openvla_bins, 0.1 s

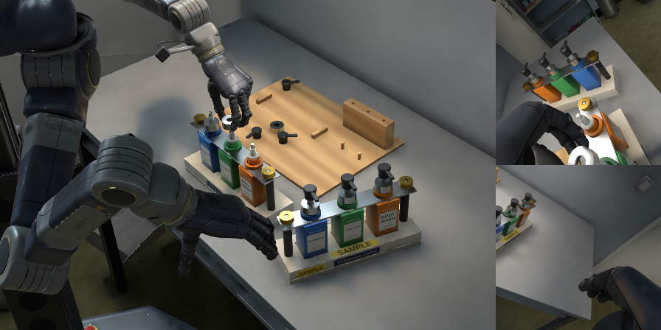R -34 126 1084, 7 77 63, 92 -29 26, 96, tips 15 -12 123, 21 106 124, 4 106 125, -13 107 122, -28 104 102. L -39 -97 1650, 7 78 62, -69 -41 59, 28, tips 15 -25 124, 24 -68 125, 6 -68 125, -10 -42 56, -22 -42 51. Base. Camera 1160, -7 -77 -63

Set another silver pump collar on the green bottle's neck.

128 128 128 128 128 128 255 128 128 128 128 128 128 128 128 128 128 128 128 128 128 128 128 133 132 128 128 127 34 128 128 128 128 128 128 128 128 128 128 128 128 128 128 128 128 128 128
